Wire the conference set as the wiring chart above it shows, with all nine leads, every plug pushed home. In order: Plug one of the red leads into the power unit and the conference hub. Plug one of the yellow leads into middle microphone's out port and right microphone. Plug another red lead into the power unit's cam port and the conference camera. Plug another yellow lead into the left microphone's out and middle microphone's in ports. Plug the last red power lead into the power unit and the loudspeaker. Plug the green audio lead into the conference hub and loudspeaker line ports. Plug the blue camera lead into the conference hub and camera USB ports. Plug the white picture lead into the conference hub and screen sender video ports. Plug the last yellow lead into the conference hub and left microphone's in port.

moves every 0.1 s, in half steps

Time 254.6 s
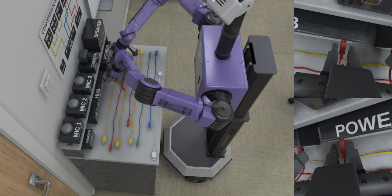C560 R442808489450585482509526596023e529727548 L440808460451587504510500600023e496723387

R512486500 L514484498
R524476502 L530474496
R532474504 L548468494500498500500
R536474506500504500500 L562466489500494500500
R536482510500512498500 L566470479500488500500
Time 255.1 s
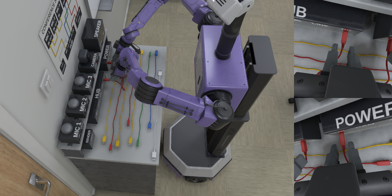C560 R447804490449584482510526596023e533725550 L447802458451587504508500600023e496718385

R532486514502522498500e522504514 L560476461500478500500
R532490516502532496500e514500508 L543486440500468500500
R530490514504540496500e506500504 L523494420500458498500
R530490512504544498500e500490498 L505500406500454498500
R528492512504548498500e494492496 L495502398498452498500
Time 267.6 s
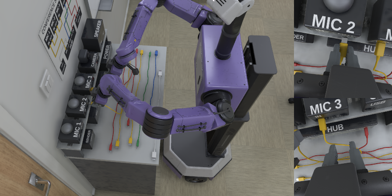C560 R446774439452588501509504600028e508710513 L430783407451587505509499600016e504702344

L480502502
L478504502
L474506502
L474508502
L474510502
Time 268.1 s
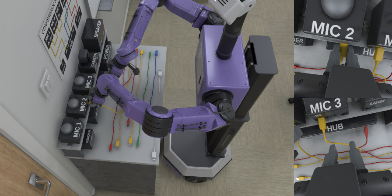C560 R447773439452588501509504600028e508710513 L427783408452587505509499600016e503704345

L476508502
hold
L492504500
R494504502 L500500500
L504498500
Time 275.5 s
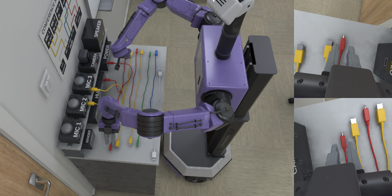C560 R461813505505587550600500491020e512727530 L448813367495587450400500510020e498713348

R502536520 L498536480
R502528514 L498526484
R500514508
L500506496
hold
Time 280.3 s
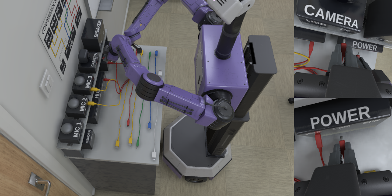C560 R449808501451587504510501600011e532722549 L439783476452583527509474596011e498715387

R496500504502498500500 L494502494
R492500510 L488502490
R486500510 L484502490
R486500508 L484500494
R484500504 L484500498
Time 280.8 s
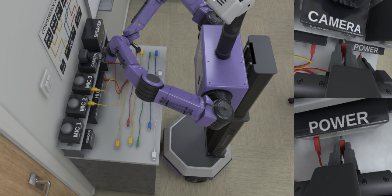C560 R447808503451587504509500600011e531722548 L436783475452583527509474596011e497716387

R486500502 L486500500
R486500502 L486502502
R484502500 L486502502
R478506502500500500500 L480506502
R472510502 L472510504
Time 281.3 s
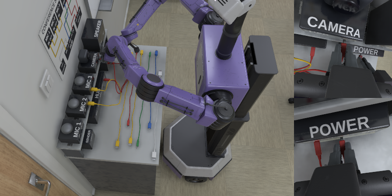C560 R445808503451587505509500600011e529722547 L434783475452584527509474596011e497718388

R468512504 L468512506
R468512504 L466512506502500502500
R468512504 L468512506
R474510504 L472510506
R488506502 L486506504
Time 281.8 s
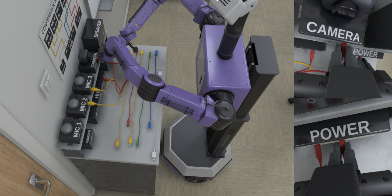C560 R443808503451587505509500600011e528722546 L433783475452583527509474596011e497720389

R498500500 L498500502
R502498500 L504498500
R504496500 L506496498
R504496498
hold
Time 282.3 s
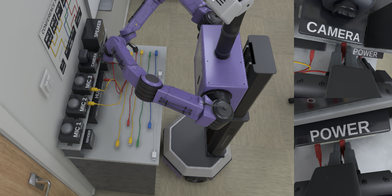C560 R443808503451587504509500600011e529722547 L433783475452583527509474596011e497718388

R504496500 L506496500
hold
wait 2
R504496500500502500512 L506496500500500500512
hold
hold
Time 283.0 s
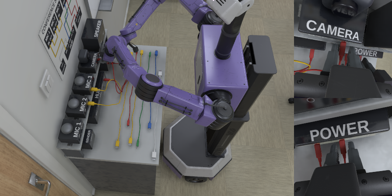C560 R444808503451587504509500600023e529722547 L433783476452583527509474596023e497717388

R502500498500500500500 L500500496
R500500498 L498500496
R504496498 L502494496
R512486498 L514486494
R522476498 L530474490
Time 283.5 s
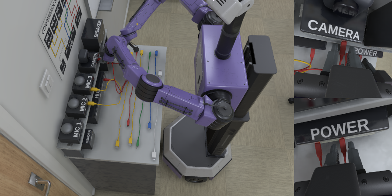C560 R444807503451587504509500600023e530722547 L434782475452583527509474596023e497717387

R528472498 L550468484500498500500
R530476498500504500500 L566466481498496500500
R528482500502512500500 L570474467498488498500
R524488504504524502500 L565486447496478496500
R520490506504534504500 L547502424494468496500
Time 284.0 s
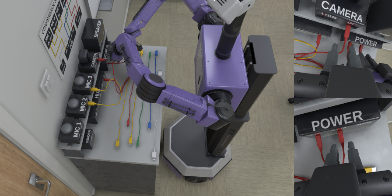C560 R450803503451587507514500599023e533719549 L446777470451584524504474597023e499707381

R518494506506540504500e486494488 L527516406494460494500
R518494504506546504500 L515526398492456494500
R518494502506548504500 L507530394492454494500
R518492502506548504503 L507532392492452494503
R520492502506548504500 L507532390492452494500
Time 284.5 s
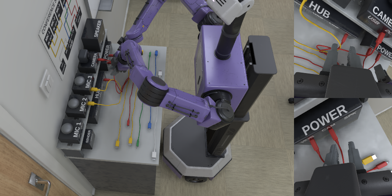C560 R453802504453585525544497590026e529717546 L449781451449586506475479594026e501702373

R522492502506548504500 L507532388492452494500
R522494502508548504500 L507532388492452494500
R520494502508548504500 L507530388492452494500
R522494504506548504500 L509530390492452494500
R522494504506548504500 L509532390492452492500
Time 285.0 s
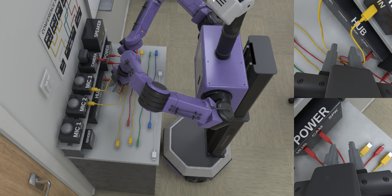C560 R458800505463582543571495570026e523714539 L451787429454588486445484582026e501700366

R524496502506548506500e470500468 L511532390492452494500
R522498502506548504500 L511530390492452494500
R522502500506548504500 L511530390492452494500
R522506502506548504500 L511530390494452494500
R522508500506548504500 L511530390492452494500
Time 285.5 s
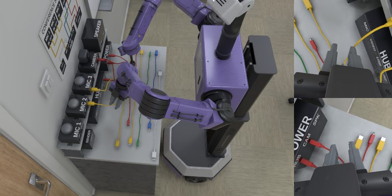C560 R462800505477579557590496543026e517714533 L453793407466588468421491560026e501700359

R522510500506548504500 L513530390492454494500
R522508498506548504500 L513528392492454494500
R524510500506550504500 L513530394492454494500
R522512500506548504500 L513532396494452494500
R520520502506546504500 L511538406494456494500
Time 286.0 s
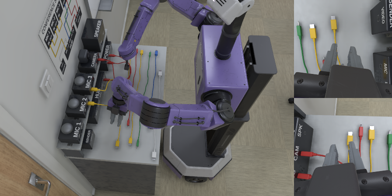C560 R467802505495576565600498510026e513716527 L456799385482588455405497532026e502703351

R518534504506540504500 L509548422494460494500
R514542506504532504500 L507552446494470496500
R510544508502520502500 L504548468496480498500
R504534508 L502534486
L502520494
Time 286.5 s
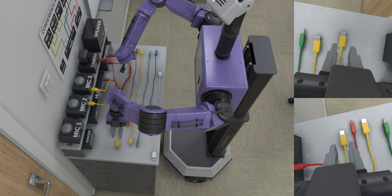C560 R469809506507574566599500489026e510722524 L457808374494587450401500512026e500708349

hold
hold
L500500500
hold
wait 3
L500498502
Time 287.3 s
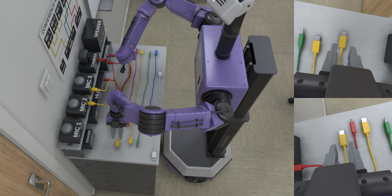C560 R469810507508575566599500489026e509723524 L457810374494587450401500512026e499709349

hold
hold
R502504504 L500504498500498500500
R502508508 L500510494
R504516514502498500500 L498518488500496500500
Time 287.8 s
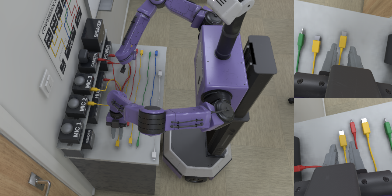C560 R469811507508575566599500489026e510723524 L457810374494587450401500511026e499709349

R506522518 L498526484
R506530526 L496534480500496500500
R506534530500498500500e508524520 L496540478
R504530528 L498536480
R502522520 L500526486
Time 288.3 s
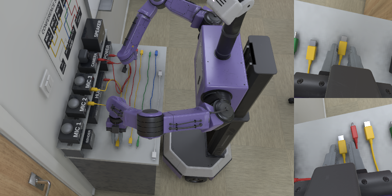C560 R470817512507574567599500490026e510726527 L457817370496587450400500509026e498713348

R502512512 L500514492
hold
hold
hold
R500502502500500500474 L500502498498500500474
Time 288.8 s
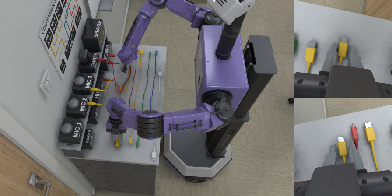C560 R470818513506574567600500490026e511727528 L457818369495587450400500509026e498714347

hold
hold
L498502500500500500500
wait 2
R506496500 L500494502
R514488498 L504484504
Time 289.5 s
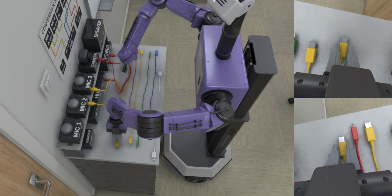C560 R470818513506574567600500490016e511727528 L457818369496586450400500509016e498714348

R526474494500496500500 L510466506500502500500
R536460484500492500500 L516450506500508500500
R538446464500484500500 L520442502500518500500
R533438440500474498500 L520440496500528500500
R521434412500464498500 L520444490500536500500
